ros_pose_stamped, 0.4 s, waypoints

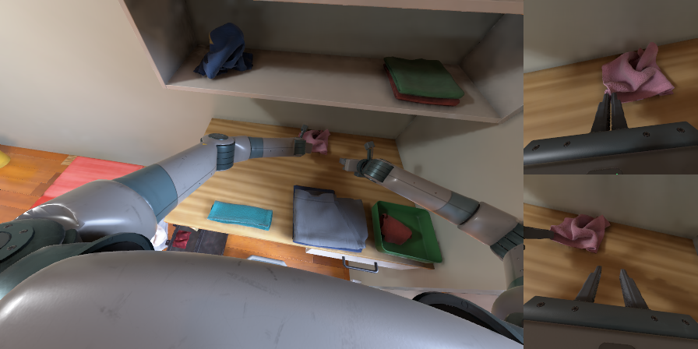R 687 -309 898, 69 6 -72, 9 -100 0, 42. L 798 -81 844, 69 -12 -71, -12 -99 5, 4. Base. Head 10 58. Camera 124 9 1582, 52 9 -85, 17 -98 0
right_pose: {position: {x: 0.6871, y: -0.3088, z: 0.8978}, orientation: {x: -0.927, y: -0.041, z: -0.374, w: 0.017}}
right_gripper: {position: 0.0420}
left_pose: {position: {x: 0.7976, y: -0.0808, z: 0.8439}, orientation: {x: 0.924, y: -0.045, z: 0.378, w: 0.046}}
left_gripper: {position: 0.0045}
base: {forward: 0.0000, left: 0.0000, turn_left: 0.000}
head: {pan: 0.174, tilt: 1.013}

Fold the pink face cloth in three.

right_pose: {position: {x: 0.6873, y: -0.3089, z: 0.8978}, orientation: {x: -0.927, y: -0.041, z: -0.373, w: 0.016}}
left_pose: {position: {x: 0.7733, y: -0.0284, z: 0.8499}, orientation: {x: 0.927, y: -0.042, z: 0.364, w: 0.079}}
left_gripper: {position: 0.0058}
base: {forward: -0.0006, left: 0.0000, turn_left: 0.000}
